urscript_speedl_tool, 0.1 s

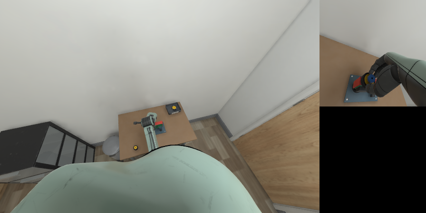R -80 855 441, 0 100 -4, 15 4 99, 32, tips 20 31 149, 31 81 150, 8 82 150, -13 48 79. Base. Head 26 54. Camera 1024, 0 81 59, 100 0 0

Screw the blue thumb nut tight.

speedl(in_tool([0.000, 0.000, 0.000, -0.03, 0.02, -1.11]), a=5)
rq_move(184)
set_thumb([0.000, 0.000, 0.000])
set_index([0.000, 0.000, 0.000])
set_middle([0.000, 0.000, 0.000])
set_ring([0.000, 0.000, 0.000])
set_base([0.000, 0.000, 0.00])
set_head([0.00, 0.00])
